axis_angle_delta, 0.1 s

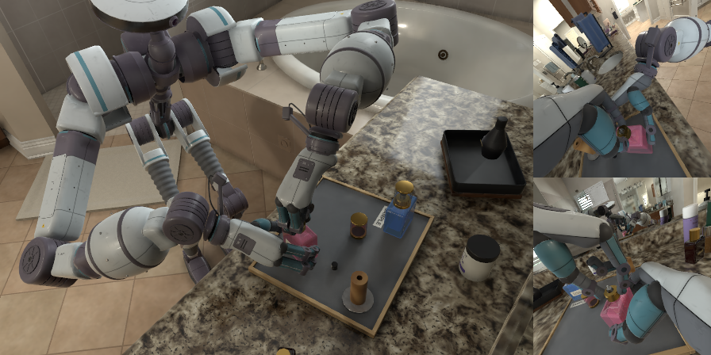R 781 25 59, -5 79 -61, 100 7 0, 67, tips 22 13 153, 30 100 154, 6 101 154. L 780 28 119, 1 -2 -100, -47 88 -2, 10, tips 17 -35 153, 26 -77 154, 9 -55 88. Camera 1270 -264 809, -65 31 -69, 52 85 -10

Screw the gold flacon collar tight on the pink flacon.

right position: 0.0 0.0 0.0; gripper: 5.2; thumb: 0.1 1.8 -0.2; index: 0.0 -1.2 -0.1; middle: 0.0 -0.7 -0.1
left position: 0.0 0.0 -0.1; gripper: 0.0; thumb: 0.3 -0.9 -0.2; index: 0.1 0.9 -0.3; middle: 0.0 0.0 -0.1
